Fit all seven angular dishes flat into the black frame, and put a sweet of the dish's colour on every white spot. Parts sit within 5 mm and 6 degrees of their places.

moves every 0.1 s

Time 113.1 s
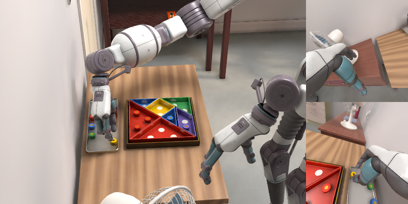C538 R465773555519598491480495402015t521533653i523583655m509554592e542714657 L553724465500600500591500541119t521513652i530370654m506370654e686689442

R499504500500501501500
hold
hold
R501503500
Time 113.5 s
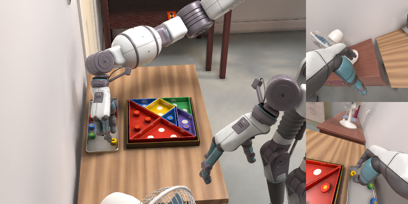C538 R464774555518598491479495402015t521533653i523583655m509554592e543715656 L553724465500600500591500541119t521513652i530370654m506370654e686689442

R501507500
R501511500
R500512500
R500512500
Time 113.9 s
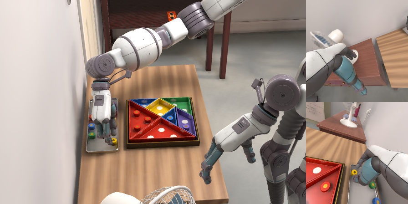C538 R465778555518598491479495402015t521533653i523583655m509554592e543716656 L553724465500600500591500541119t521513652i530370654m506370654e686689442

R500509500
hold
R500501501
hold
hold
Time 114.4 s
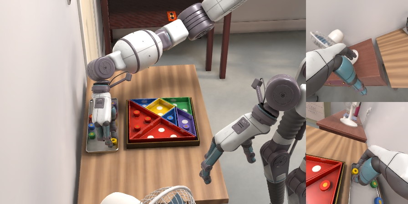C538 R465780555518598491479495402015t521533653i523583655m509554592e544716655 L553724465500600500591500541119t521513652i530370654m506370654e686689442

Rt500501500i500498500
Rt500505500i500495500
hold
Rt500504500i501495500
Rt500504500i501495500
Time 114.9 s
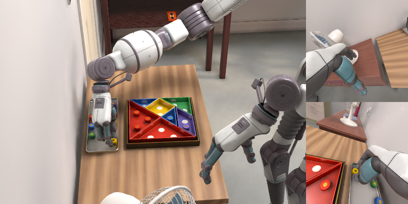C538 R465780555518598491479495402009t521537653i523578655m509554592e544716655 L553724465500600500591500541119t521513652i530370654m506370654e686689442

Rt500499500i500499500
Rt500503499i500497499m500500499
Rt501504498i501495498m500500496
R500500500t501506499
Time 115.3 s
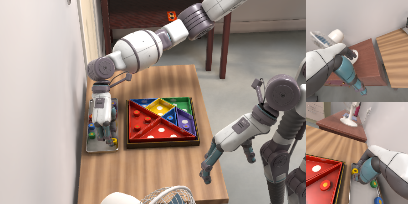C538 R465780555518598491479495402007t521538653i524577655m509554591e544716655 L553724465500600500591500541119t521513652i530370654m506370654e686689442

R500494500m500500496
R501487500m500500496
R503479503500502500500m500500496
R509476508500505500500i500495499m500500497
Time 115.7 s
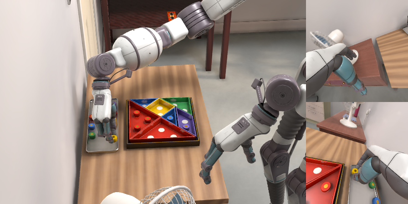C538 R465775555518598491478495403007t521538653i524577655m509554585e544716657 L553724465500600500591500541119t521513652i530370654m506370654e686689442

R519480517500513500500e514506544
R528486526500520500500
R533492530499526500500
R534496530499529500500
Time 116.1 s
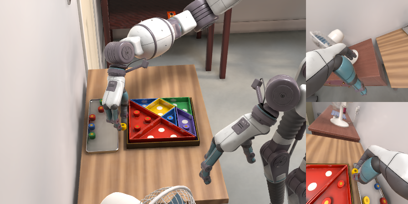C538 R475768565514598487453495412007t521538653i524577655m509554584e553720679 L553724465500600500591500541119t521513652i530370654m506370654e686689442

R533499528499531500500
R531500526499531500500e546522532
R530501525500532500500
R531502526500532499500
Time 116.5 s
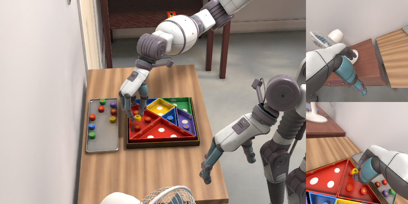C538 R488768576507598481419495442007t521538653i524577655m509554584e572728694 L553724465500600500591500541119t521513652i530370654m506370654e687689442

R532501527500531500500
R533502529501530500500
R533503528501526500500
R530503526501521500500
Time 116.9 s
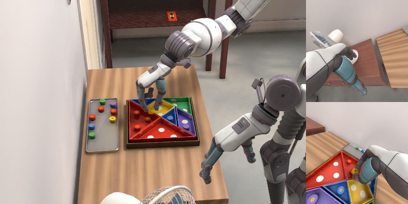C538 R502768587499598479402495480007t521538653i524577655m509554584e594738697 L553724465500600500591500541119t521513652i530370654m506370654e686689442

R523505520502514500500
R516507513502508500500
R507506507
R502503503501501499500
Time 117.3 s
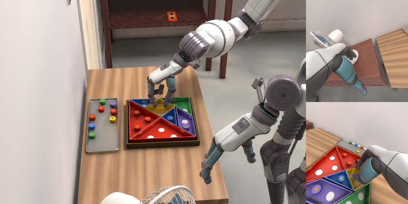C538 R509770594495598480400494494007t521538653i524577655m509554584e604741698 L553724465500600500591500541119t521513652i530370654m506370654e686689442

hold
hold
hold
hold
R501502499
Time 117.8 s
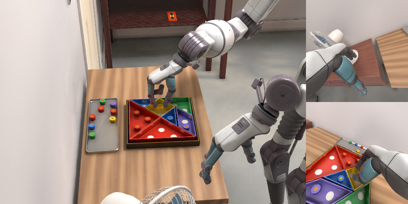C538 R509770594496598480400495495007t521538653i524577655m509554584e604741698 L553724465500600500591500541119t521513652i530370654m506370654e686689442

R501505499
R501509500
R501511500
R501512500
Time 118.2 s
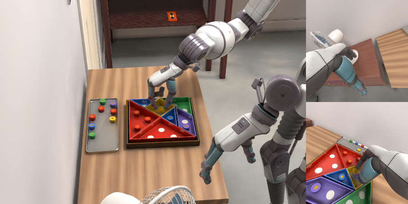C538 R509773594496598481400495495007t521538653i524577655m509554584e605741698 L553724465500600500591500541119t521513652i530370654m506370654e686689442

R500511500
R500509500
R500506500
R500503500
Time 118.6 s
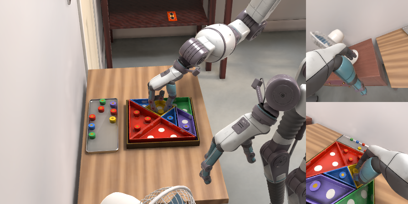C538 R509777594496598481400495495007t521538653i524577655m509554584e607742698 L553724465500600500591500541119t521513652i530370654m506370654e686689442

hold
R500501500
hold
hold
hold
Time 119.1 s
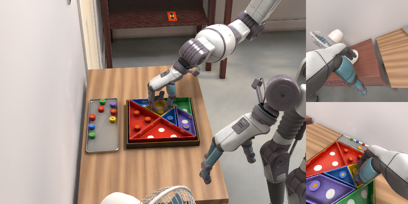C538 R509777594496598481400495495007t521538653i524577655m509554584e607742698 L553724465500600500591500541119t521513652i530370654m506370654e686689442

Rt500502500i500498500
R500501500t501500500i500499500
Rt500499500i500500499
Rt500499500i500501500
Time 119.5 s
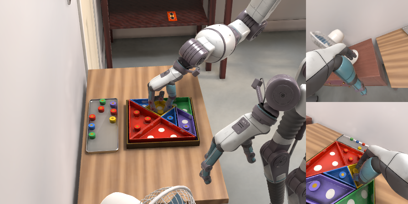C538 R509777594496598480400495495008t521538653i523578655m509554584e607742698 L553724465500600500591500541119t521513652i530370654m506370654e686689442

Rt500498500i500501500
R500500501i500501500
R500499502t500495500i499503500
R500497502
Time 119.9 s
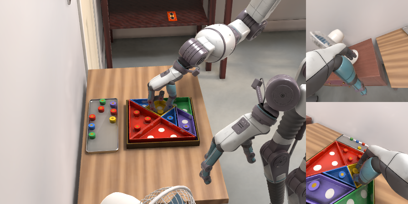C538 R509777594496598481400495495012t521535653i523581655m509554584e607742698 L553724465500600500591500541119t521513652i530370654m506370654e686689442

R500491501t501496500i500502500e495496504
R500484500t501497500
R498479500t501499500m500500501
R494480502t500501500m500500503
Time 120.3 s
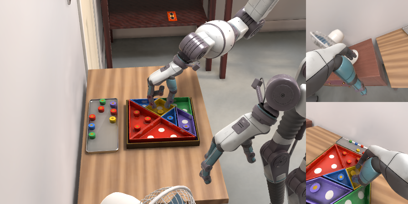C538 R509771595496598481400495495015t522532653i523582655m509554584e605740699 L553724465500600500591500541119t521513652i530370654m506370654e686689442

R481484507t500502500m500500506
R467489511500501500500m500500506
R454495516501503499500m500499504
R445497519501504500500m499500503
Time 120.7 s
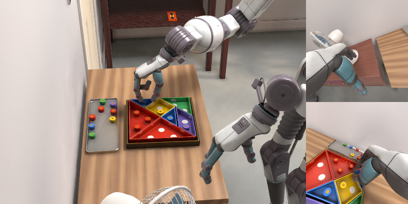C538 R493766600496598481400496497013t522534653i523582655m509554591e596738698 L553724465500600500591500541119t521513652i530370654m506370654e686689442

R440498521501504500500e467490494
R439499522501505500500e466489493
R438500522501505501500
R441503520501505501500m500500501
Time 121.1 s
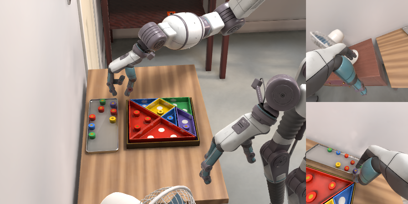C538 R467767609495598483400496504014t522534653i523582655m508554592e582734695 L553724465500600500591500541119t521513652i530370654m506370654e686689442

R448508518501504501500
R458513514
R474516509501501501500
R487516504501501501500
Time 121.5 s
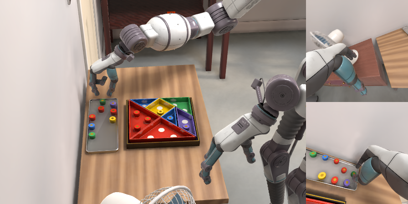C538 R452772614495599484400496507013t522534653i523582655m508554593e574731690 L553724465500600500591500541119t521513652i530370654m506370654e686689442

R496510501
R500504500
hold
hold
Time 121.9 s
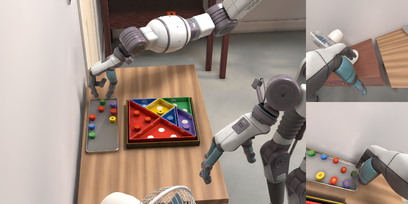C538 R451774615494599485400495507013t522534653i523582655m508554593e574732689 L553724465500600500591500541119t521513652i530370654m506370654e686689442

hold
hold
R500503500
R499506501500501500500
R499511501
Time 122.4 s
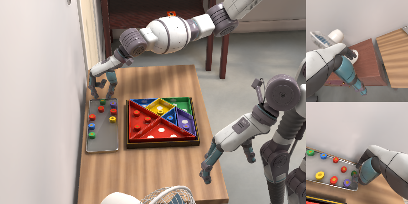C538 R451775615494599485400495508013t522534653i523582655m508554593e574732689 L553724465500600500591500541119t521513652i530370654m506370654e686689442

R500513500
R501512500
R500508500
R500504500
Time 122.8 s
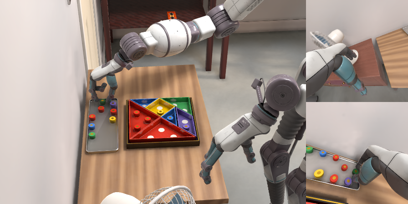C538 R451780615494599485400495508013t522534653i523582655m508554593e575733688 L553724465500600500591500541119t521513652i530370654m506370654e686689442

hold
hold
Rt500501500i500498500
Rt499504500i500495500
Ri500495500
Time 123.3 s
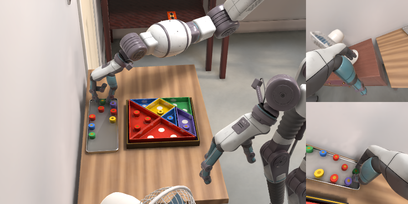C538 R451780615494599485400495508010t521536653i523579655m508554593e575733688 L553724465500600500591500541119t521513652i530370654m506370654e686689442

Rt500504500i501494500
Rt501500500i500498500
Rt501504499i501495498m500500498
R500499500m500499496
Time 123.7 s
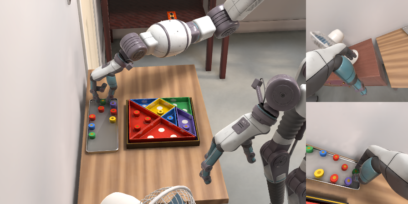C538 R451780615494599485400495508008t522537653i524576655m508554592e575733688 L553724465500600500591500541119t521513652i530370654m506370654e686689442

R500494500t500506499i501495499
R501486500t500506499m500500496
R506478499m500500496e498495508
R514475498m500500496
